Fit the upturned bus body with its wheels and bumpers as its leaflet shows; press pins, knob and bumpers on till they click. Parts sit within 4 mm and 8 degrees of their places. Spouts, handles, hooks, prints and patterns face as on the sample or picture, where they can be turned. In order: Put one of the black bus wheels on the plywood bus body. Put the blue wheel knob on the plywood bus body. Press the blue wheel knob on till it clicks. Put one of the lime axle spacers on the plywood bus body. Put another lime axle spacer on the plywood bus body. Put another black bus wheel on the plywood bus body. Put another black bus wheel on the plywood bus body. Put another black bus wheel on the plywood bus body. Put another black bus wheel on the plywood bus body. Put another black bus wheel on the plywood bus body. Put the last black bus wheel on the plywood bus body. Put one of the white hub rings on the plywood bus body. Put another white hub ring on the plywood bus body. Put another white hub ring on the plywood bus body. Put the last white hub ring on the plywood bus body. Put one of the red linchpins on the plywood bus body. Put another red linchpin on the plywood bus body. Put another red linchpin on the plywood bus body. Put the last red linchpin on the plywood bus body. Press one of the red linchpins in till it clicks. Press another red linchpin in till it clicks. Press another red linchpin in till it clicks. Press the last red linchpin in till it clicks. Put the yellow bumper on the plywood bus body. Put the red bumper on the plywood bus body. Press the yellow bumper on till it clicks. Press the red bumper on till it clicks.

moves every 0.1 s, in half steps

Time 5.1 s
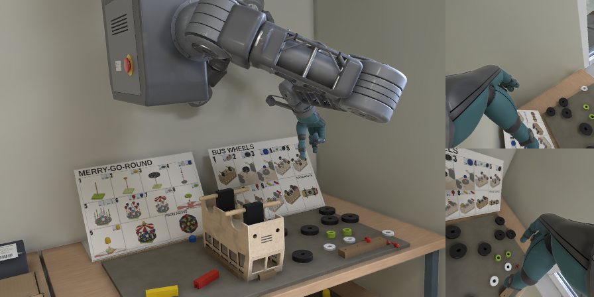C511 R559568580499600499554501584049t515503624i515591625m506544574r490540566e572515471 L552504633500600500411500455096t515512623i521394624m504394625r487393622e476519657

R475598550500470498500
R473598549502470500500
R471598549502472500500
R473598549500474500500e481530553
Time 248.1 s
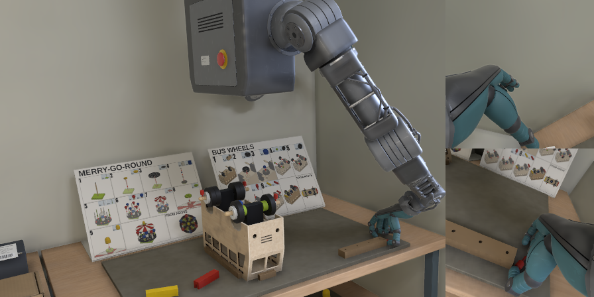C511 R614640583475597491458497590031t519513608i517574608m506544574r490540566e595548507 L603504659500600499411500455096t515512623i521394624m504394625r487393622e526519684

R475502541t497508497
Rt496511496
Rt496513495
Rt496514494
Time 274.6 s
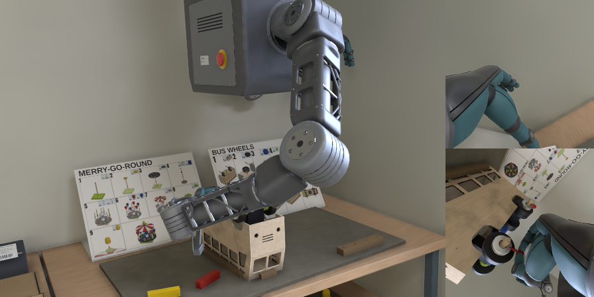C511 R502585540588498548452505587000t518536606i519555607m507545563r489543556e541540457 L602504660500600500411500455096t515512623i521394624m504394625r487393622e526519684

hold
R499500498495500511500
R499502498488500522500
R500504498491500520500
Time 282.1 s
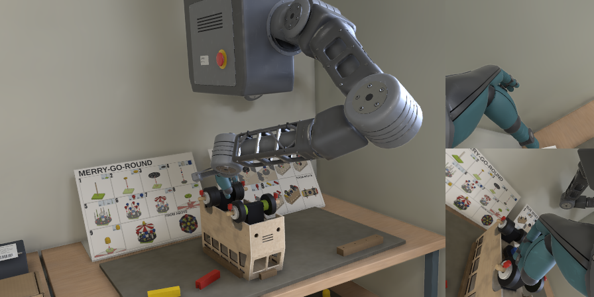C511 R500581537511592539481464591000t521544580i517547624m506544575r490541566e567520441 L602504660500600500411500455096t515512623i521394624m504394625r487393622e526519684

R510512502497500534500
R506510501497500526500
R504508501498500516500
hold
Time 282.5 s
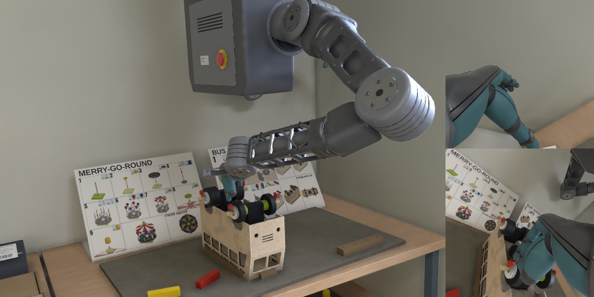C511 R501583538496593537487463592000t521544580i517547624m506544575r490541566e572518441 L602504660500600500411500455096t515512623i521394624m504394625r487393622e526519684

hold
hold
R500506500
R502514500
R502516500
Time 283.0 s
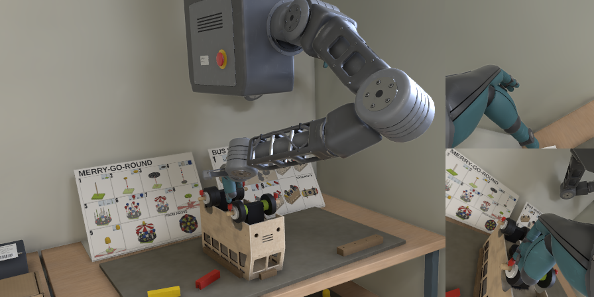C511 R501584538496593537487463592000t521544580i517547624m506544575r490541566e572518441 L602504660500600500411500455096t515512623i521394624m504394625r487393622e526519684

R500512500
R500514498
R503520497
R505524497i500501500
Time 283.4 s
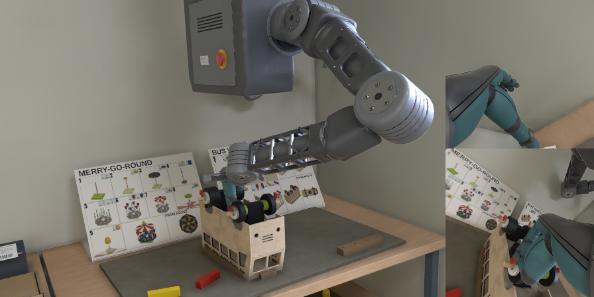C511 R501586538496593537488462592000t521544580i517548624m506544575r490541566e572519442 L602504660500600500411500455096t515512623i521394624m504394625r487393622e526519684

R505526497
R505524497
R505526497
hold
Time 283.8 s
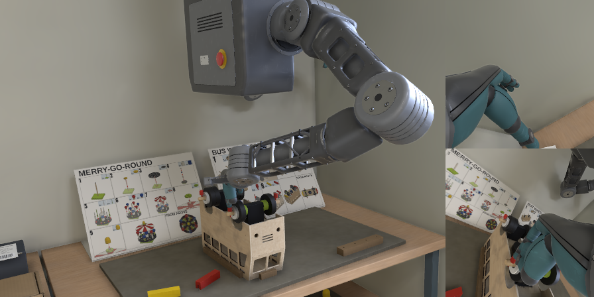C511 R500587538495592538488461591000t521544580i517548624m506544575r490541566e572520442 L602504660500600500411500455096t515512623i521394624m504394625r487393622e526519684

hold
Ri500501500
hold
R505520497
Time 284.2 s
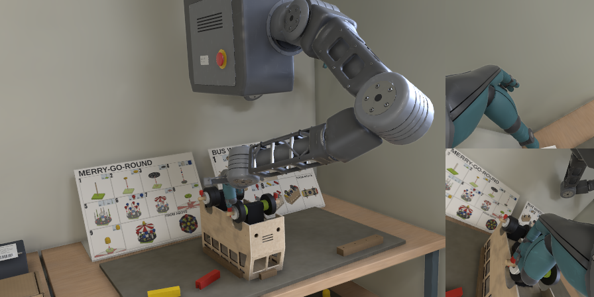C511 R500587538495592538488461591000t521544580i517548625m506544575r490541566e572520442 L602504660500600500411499455096t515512623i521394624m504394625r487393622e526519684

R500490502499500498500
R487458509500504500500e494500499
R468446537502514500500
R455456565504524501500i500501500
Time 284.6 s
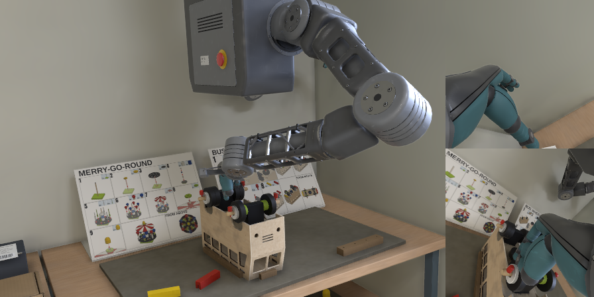C511 R498581540497592539491461592000t521544580i518546624m506544575r490541566e569521443 L603504660500600500411500455096t515512623i521394624m504394625r487393622e526519684

R451476580504532501500
R453488579501534502500i500501500
R454496575501534502500i500501500
R456502577504534501500
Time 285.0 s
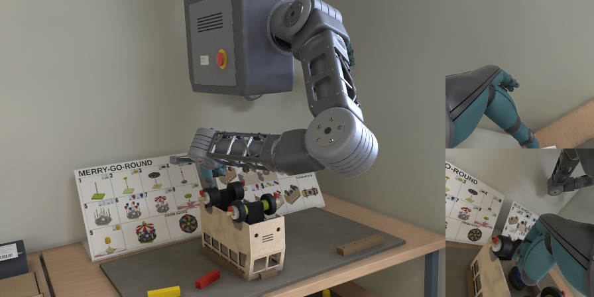C511 R488578556505592540513460591000t521544580i518545624m506544575r490541566e549535451 L602504660500600500411500455096t515512623i521394624m504394625r487393622e526519684

R455510579504534501500i500501500
R457516580502534500500
R468522560502524500500i500501500
R482526537502514500500i499503501
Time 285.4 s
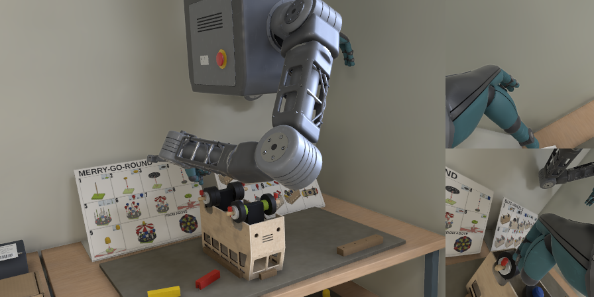C511 R480580572513591540533458584000t521544580i518545623m506544575r490541566e529543464 L602504660500600500411499455096t515512623i521394624m504394625r487393622e526519684

R497520514500506500500
Ri499502501
hold
Ri500502501
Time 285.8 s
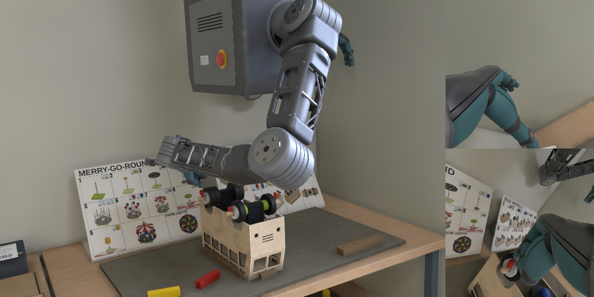C511 R480583574514591540535458584000t521544580i517547624m506544575r490541566e527544467 L602504660500600500411500455096t515512623i521394624m504394625r487393622e526519684

hold
Ri500501500
R500504500
R500512500
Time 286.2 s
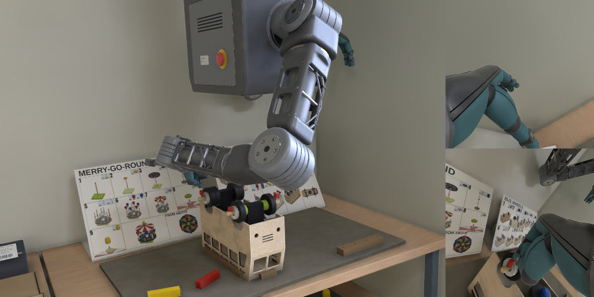C511 R480583573514591540535458584000t521544580i518546624m506544575r490541566e527544467 L602504660500600500411500455096t515512623i521394624m504394625r487393622e526519684

R500516500
R500514500i500502501
R500512500
R500516498
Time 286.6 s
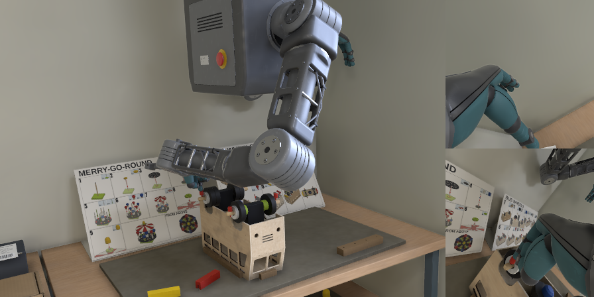C511 R480586574514591540535458583000t521544580i518548625m506544575r490541566e528544467 L602504660500600500411500455096t515512623i521394624m504394625r487393622e526519684

R503522497i499501500
R503528497
R503528497
R503524497
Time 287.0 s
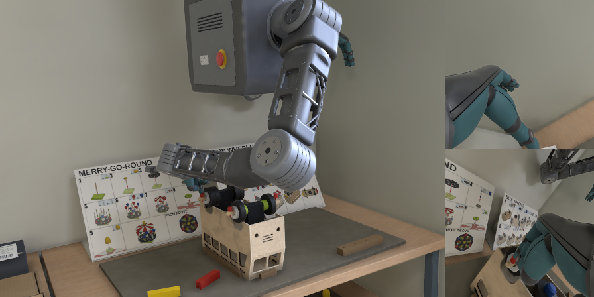C511 R480587574514590541535457583000t521544580i517548625m506544575r490541566e528545468 L602504660500600500411500455096t515512623i521394624m504394625r487393622e526519684

R503526497
hold
hold
hold
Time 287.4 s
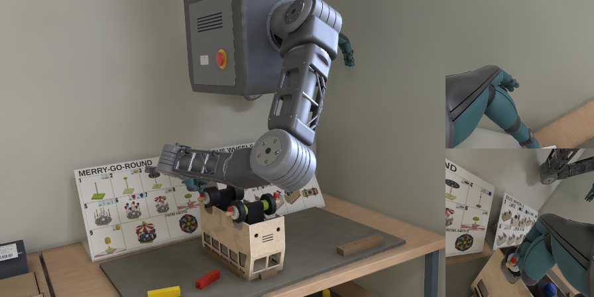C511 R479587573514590541535457583000t521544580i517549625m506544575r490541566e528545468 L602504660500600500411500455096t515512623i521394624m504394625r487393622e526519684

R506488500498502500500e502502499
R513454507498504501500e500496494
R543442527496512509500
R573456545492520515500
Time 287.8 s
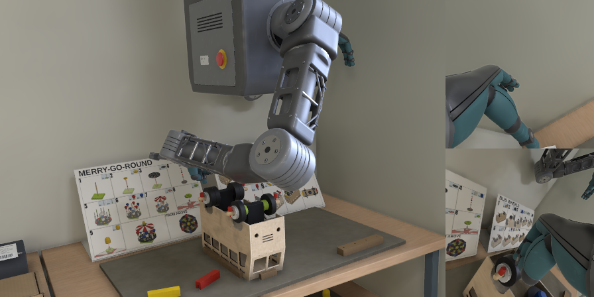C511 R485580577513592538542460582000t521544580i517546624m506544575r490541566e528544467 L602504660500600500411499455096t515512623i521394624m504394625r487393622e526519684

R595478555490528516500
R597492556489530518500i500502501
R597504556489530520500
R594512553489528518500
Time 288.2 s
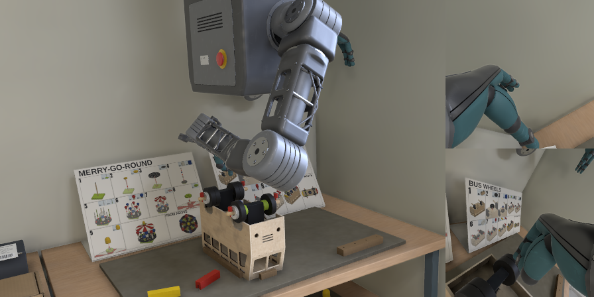C511 R505579588507596529562473574000t521544580i517548625m506544575r490541566e525545471 L602504660500600500411500455096t515512623i521394624m504394625r487393622e526519684

R568520540491522512500
R538526522494514507500e500514525
R515520508e505510512
hold
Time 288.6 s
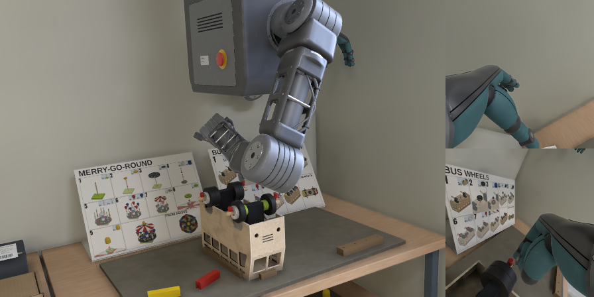C511 R512583592505597525569479569000t521544580i517548625m506544575r490541566e524548476 L603504660500600500411500455096t515512623i521394624m504394625r487393622e526519684

R500502500
hold
hold
hold
R498508500
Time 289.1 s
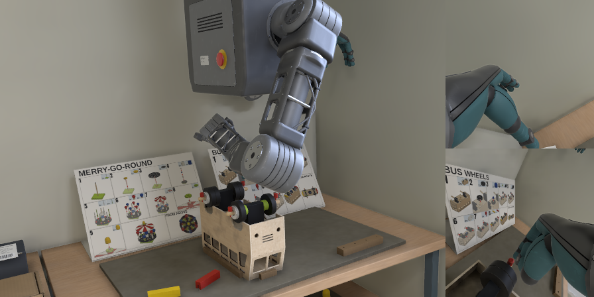C511 R512583592505597525569479569000t521544580i517548625m506544575r490541566e524548476 L602504660500600500411500455096t515512623i521394624m504394625r487393622e526519684

R496514501
R498514500
R500510500
R501514496
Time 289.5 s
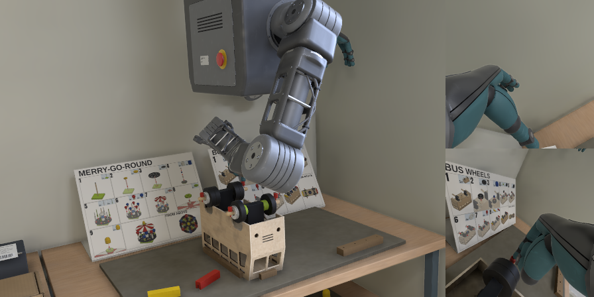C511 R512585592505597525569479569000t521544580i518548625m506544575r490541566e524548476 L602504660500600500411500455096t515512623i521394624m504394625r487393622e526519684

R497522495
R495526495
R496530493
R496532493i499500500
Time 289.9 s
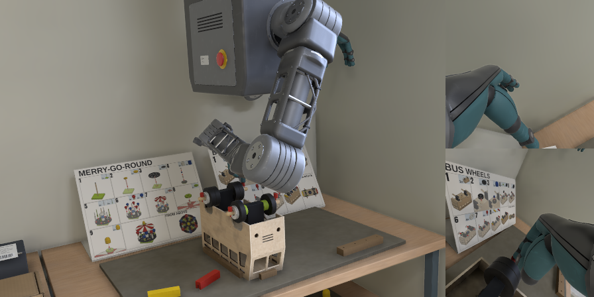C511 R512586592505596526569478569000t521544580i517548625m506544575r490541566e524548476 L603504660500600500411500455096t515512623i521394624m504394625r487393622e526519684

R494532492
R493526494
Ri500498499
hold
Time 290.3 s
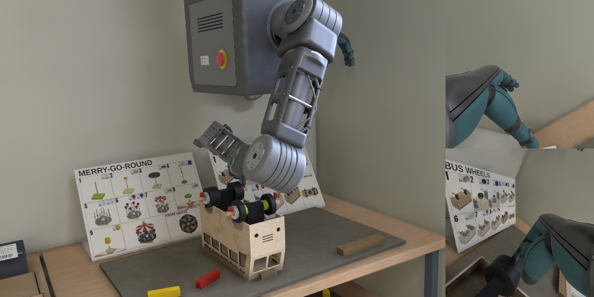C511 R512587592506596526569477568000t521544580i517550625m506544575r490541566e525548476 L603504660500600500411500455096t515512623i521394624m504394625r487393622e526519684

Ri500497499
R496520493i501494498
R501492494498500501500
R511462490500502500500i500496499
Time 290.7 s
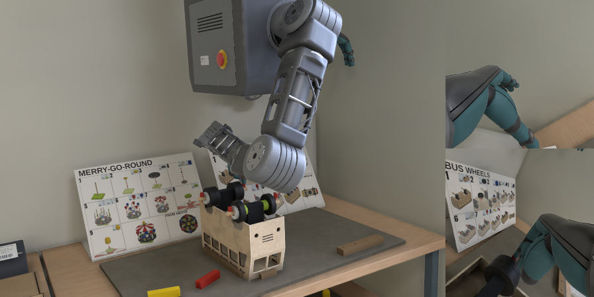C511 R512587591505596526569478569000t521544580i517549625m506544575r490541566e524548476 L603504660500600500411500455096t515512623i521394624m504394625r487393622e526519684

R526448470500508500500i500496499
R539456444498514500500i500501501e514478454
R546476425496520499500i500502501e523472444
R545488419497524497500e523470442
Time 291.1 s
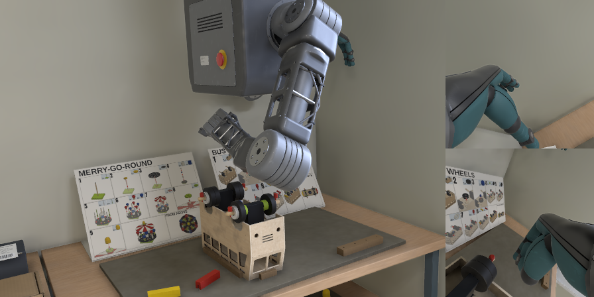C511 R519578581507597524575478563000t521544580i518547624m506544575r490541566e527544467 L603504660500600500411500455096t515512623i521394624m504394625r487393622e526519684

R545496419497526497500
R546502417496526499500
R544510418496524499500
R538518423496522499500
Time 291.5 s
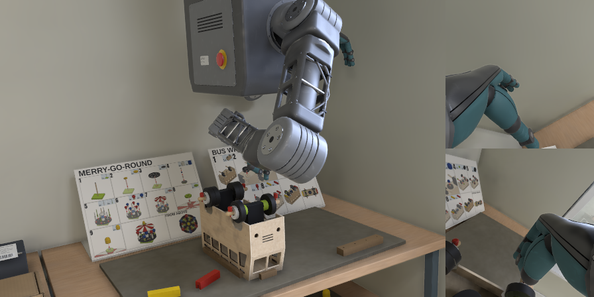C511 R528578564512597520585479549000t521544580i517548625m506544575r490541566e532537456 L602504660500600500411500455096t515512623i521394624m504394625r487393622e526519684

R529524443496516499500
R517524467496510499500
R505518487
hold
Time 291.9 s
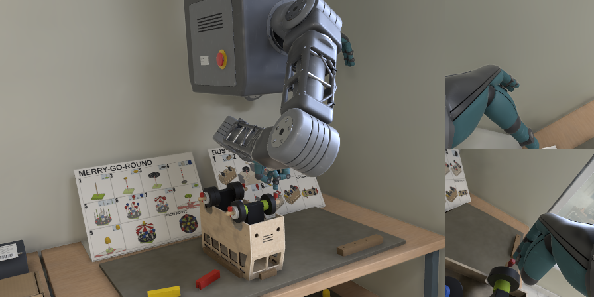C511 R532583556514597517588480542000t521544580i517548625m506544575r490541566e535533451 L602504660500600500411500455096t515512623i521394624m504394625r487393622e526519684

hold
R500500500
hold
R498506500
R498510500
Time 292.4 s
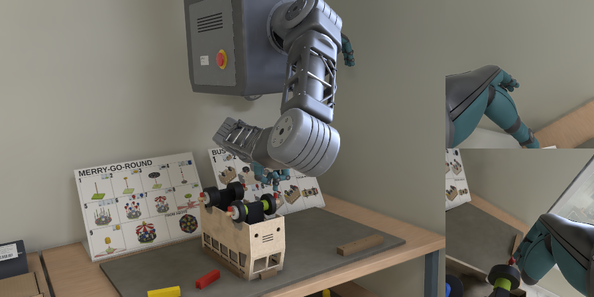C511 R532584556514598517588480542000t521544580i517548625m506544575r490541566e535533451 L602504660500600500411500455096t515512623i521394624m504394625r487393622e526519684

R498514500
R500514500
R498516500
R497522497
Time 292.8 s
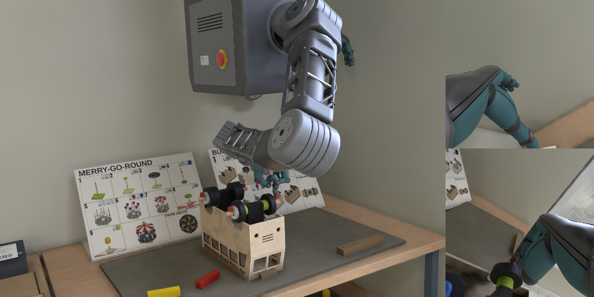C511 R532586556514597518588479542000t521544580i517548625m506544575r490541566e535534452 L603504660500600500411500455096t515512623i521394624m504394625r487393622e526519684

R493528494
R493530494
R495526495i499500500
R495528495
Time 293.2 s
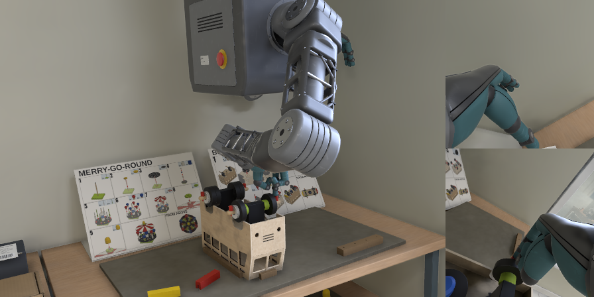C511 R531587556515597519588478542000t521544580i517551625m506544575r490541566e535534452 L603504660500600500411500455096t515512623i521394624m504394625r487393622e526519684

R495528495
Ri500496499
hold
Ri501494498
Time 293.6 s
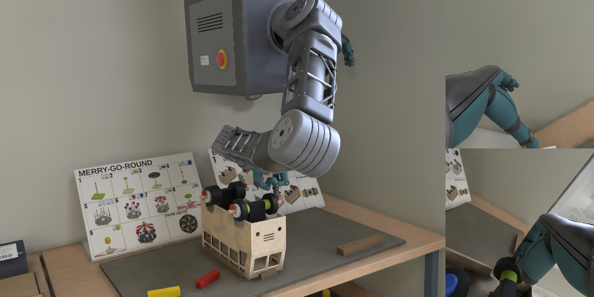C511 R531587556516597519588478542000t521544580i516553626m506544575r490541566e535534452 L603504660500600500411500455096t515512623i521394624m504394625r487393622e526519684

Ri501493498
hold
hold
R499498498498500501500i501491497e506502500
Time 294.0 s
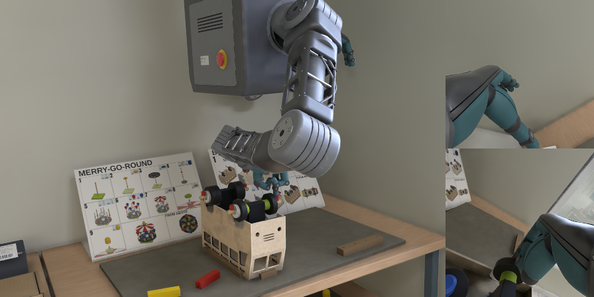C511 R531587556516597519588478542000t521544580i517550625m506544575r490541566e535534452 L603504660500600500411500455096t515512623i521394624m504394625r487393622e526519684

R502468500500500500500i501491497
R507442506
R507432506i500502501
R504446501
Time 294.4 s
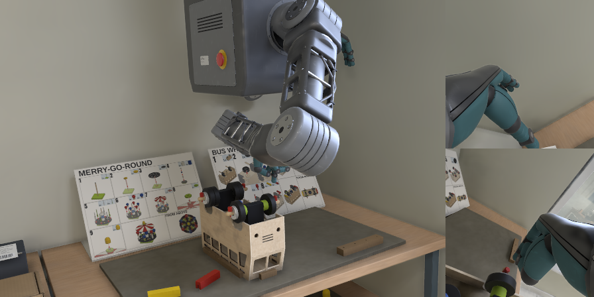C511 R532576557516597519588478542000t521544580i518545624m506544575r490541566e535533451 L602504660500600500411500455096t515512623i521394624m504394625r487393622e526519684

R502464500
R500482500i499502501
hold
hold
hold
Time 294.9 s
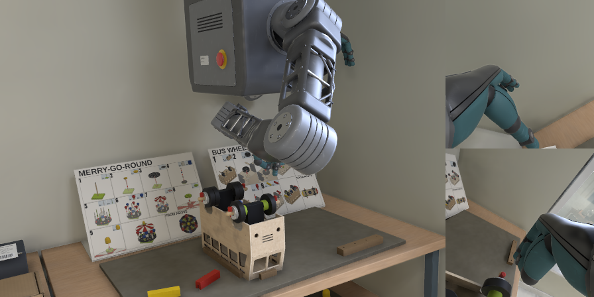C511 R532573557516597519588478542000t521544580i517548625m506544575r490541566e534532450 L602504660500600500411500455096t515512623i521394624m504394625r487393622e526519684

hold
hold
B495500500
B485500500
B473500500
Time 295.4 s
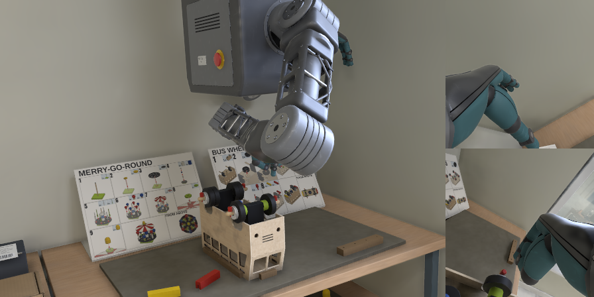C511 R530573555516597519588477542000t521544580i517548625m506544575r490541566e532532449 L600504659500600500411500455096t515512623i521394624m504394625r487393622e524519683

B463500500
B454500500
B445500500
B438499500
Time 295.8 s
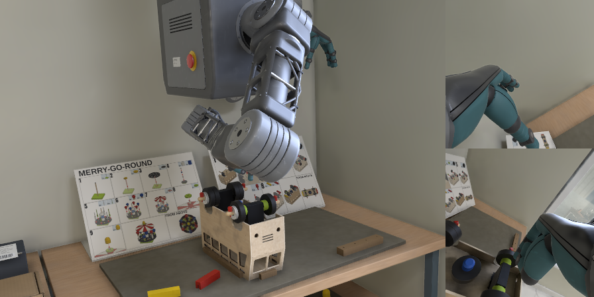C511 R512573546516597519588478542000t521544580i517548625m506544575r490541566e516532441 L582504650500600500411500455096t515512623i521394624m504394625r487393622e508519675

B433499500
B430500500
B429500500
B429500500
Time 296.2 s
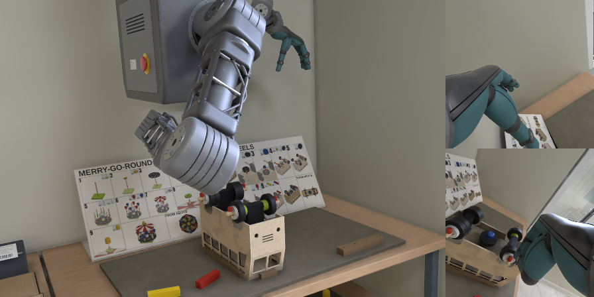C511 R486573533516597519588478542000t521544580i517548625m506544575r490541566e491532428 L556504636500600500411499455096t515512623i521394624m504394625r487393622e483519662

B431500500
B434499500
B440499500
B447500500
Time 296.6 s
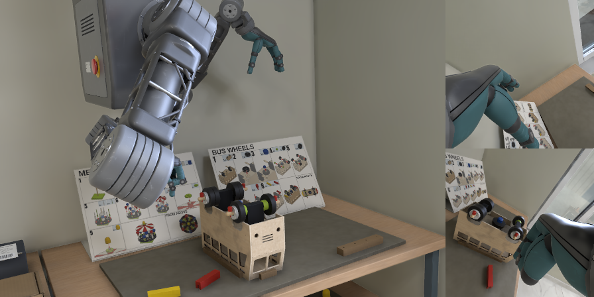C511 R463573520516597519588478542000t521544580i517548625m506544575r490541566e467532415 L533504624500600500411499455096t515512623i521394624m504394625r487393622e459519649

B456500500
B465500500
B476500500
B487500500
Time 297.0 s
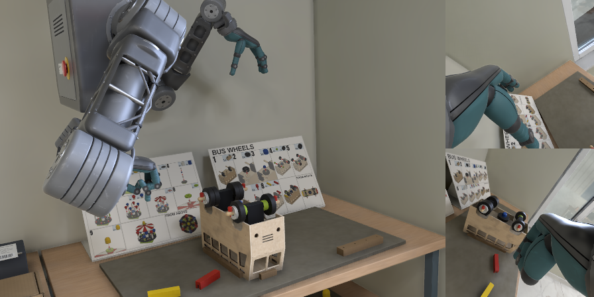C511 R451573514516597519588478542000t521544580i517548625m506544575r490541566e453532409 L521504618500600500411499455096t515512623i521394624m504394625r487393622e445519642

hold
hold
hold
hold
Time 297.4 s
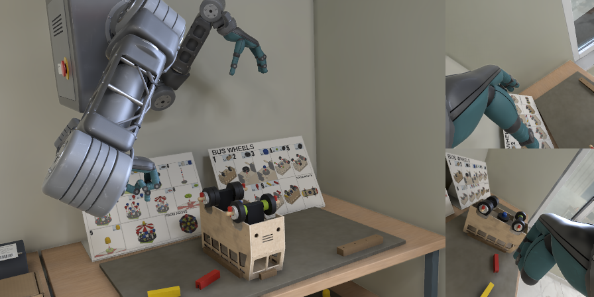C511 R451573514516597519588478542000t521544580i517548625m506544575r490541566e452532408 L521504618500600500411500455096t515512623i521394624m504394625r487393622e444519642

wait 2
Rt500500502i500503501
Rt499498518i499517504m499501511
Rt497481538i501534504m498513533
Rt495458541i502547500m499541547
